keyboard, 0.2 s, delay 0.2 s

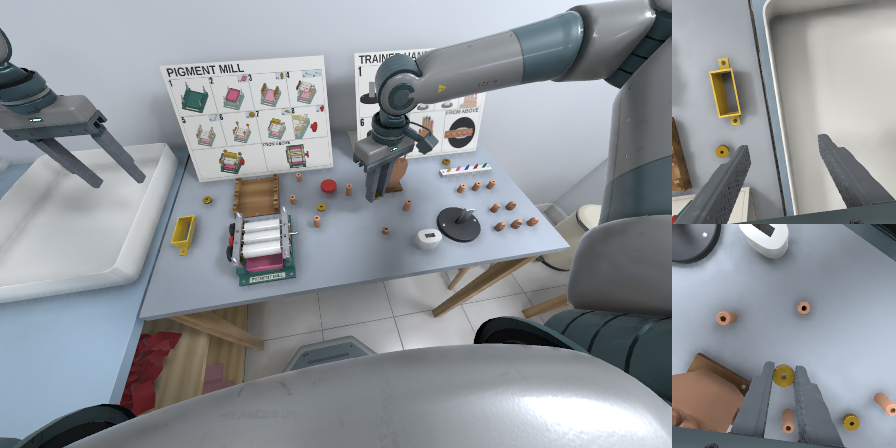R 102 429 397, 0 100 0, -84 0 -55, 24. L -490 352 371, 0 100 1, -99 0 -17, 80. Camera 500, 0 82 57, 100 0 0

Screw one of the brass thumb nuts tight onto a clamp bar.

R> a49 r9 s10 q12 x24
